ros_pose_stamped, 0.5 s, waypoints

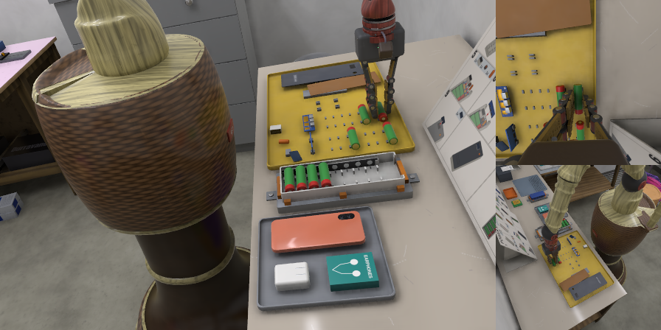R 534 75 789, 0 0 -100, 100 8 0, 17. Camera 435 -822 1314, -20 79 -58, 98 11 -19
pose: {position: {x: 0.5344, y: 0.0747, z: 0.7893}, orientation: {x: 0.680, y: 0.733, z: -0.001, w: 0.000}}
gripper: {position: 0.0169}

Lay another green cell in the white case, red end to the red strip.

pose: {position: {x: 0.5330, y: 0.0718, z: 0.8322}, orientation: {x: 0.680, y: 0.733, z: -0.004, w: -0.003}}
gripper: {position: 0.0112}
